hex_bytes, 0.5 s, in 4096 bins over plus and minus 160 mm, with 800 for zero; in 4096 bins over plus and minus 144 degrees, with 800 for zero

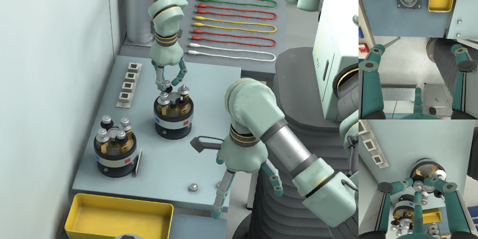R -19 1111 1289, 0 100 0, 62 0 -78, 28, tips 0 -22 147, 19 11 147, -19 11 147. L 137 937 760, 0 100 0, -40 0 92, 142, tips 0 82 147, 71 -41 147, -71 -41 147. Base. Camera 1266, 1 70 71, 100 -2 0

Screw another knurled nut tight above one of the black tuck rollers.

8028098037F98004A3CC18007EF802800800800800800800800800800800800800000800800800800800800800800800800800800
